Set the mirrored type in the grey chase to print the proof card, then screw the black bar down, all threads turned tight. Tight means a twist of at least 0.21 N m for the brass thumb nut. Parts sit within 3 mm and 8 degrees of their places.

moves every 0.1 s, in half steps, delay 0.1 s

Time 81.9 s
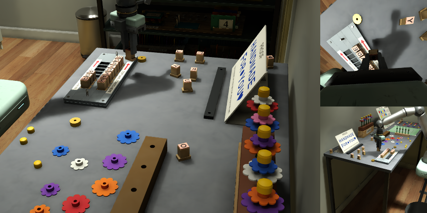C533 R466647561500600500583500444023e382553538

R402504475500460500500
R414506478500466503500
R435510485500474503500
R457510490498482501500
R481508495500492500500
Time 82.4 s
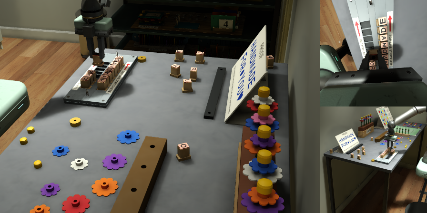C533 R444648555500600500596500471023e366548535

R493504498
hold
R500500500
R500500500500498500500
hold
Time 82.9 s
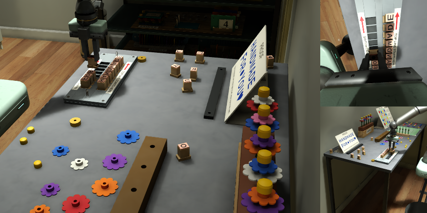C533 R441649555500600500597500476023e364547535

hold
R500516500
R502534499
R502540499
R500536500
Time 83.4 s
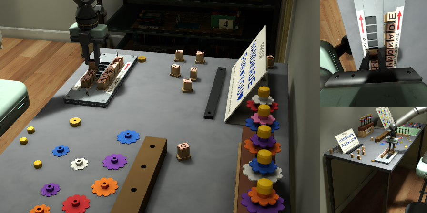C533 R441655554500600500597500476023e367548535

R498526501
R500520500
R500514500
R500508500
hold
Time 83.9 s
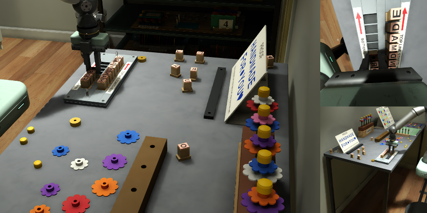C533 R441660555500600500597500476023e370549536

hold
R500502500500500500514
hold
hold
hold
R500492500
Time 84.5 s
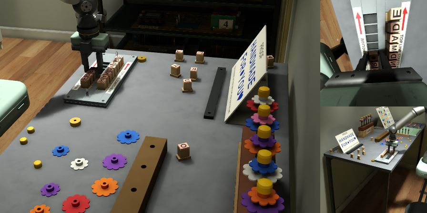C533 R441661555500600500597500476037e370549536

R500478500
R506472501500502500500
R518478501500504500500
R544484504500508500500
R576488507500514500500
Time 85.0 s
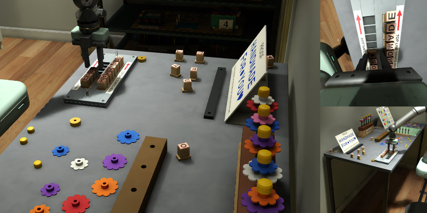C533 R444655555500600500596500474037e371549536

R600492508500518500500
R611498510500518500500
R613500509500518500500
R615500507500520500500
R616500509500520500500
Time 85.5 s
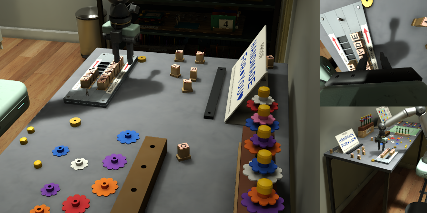C533 R472654557500600500591500458037e394560539

R616502509499520498500
R610504508499520498500
R600508508502518499500
R583512506502514499500
R559514505500510497500
